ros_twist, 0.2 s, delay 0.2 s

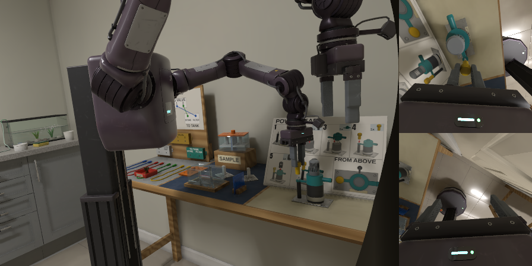R 535 -289 346, 0 0 -100, 0 -100 0, 110. L 545 114 135, 0 -1 -100, -82 -57 1, 23. Base. Camera 332 -841 412, -13 98 -15, 99 11 -10

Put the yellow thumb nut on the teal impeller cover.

right_twist: {linear: {x: 0.002, y: -0.001, z: -0.001}, angular: {x: 0.00, y: 0.00, z: 0.00}}
right_gripper: {position: 0.110}
left_twist: {linear: {x: 0.007, y: -0.005, z: -0.018}, angular: {x: 0.04, y: -0.02, z: 0.00}}
left_gripper: {position: 0.000}
cmd_vel: {linear: {x: 0.000, y: 0.000}, angular: {z: 0.00}}
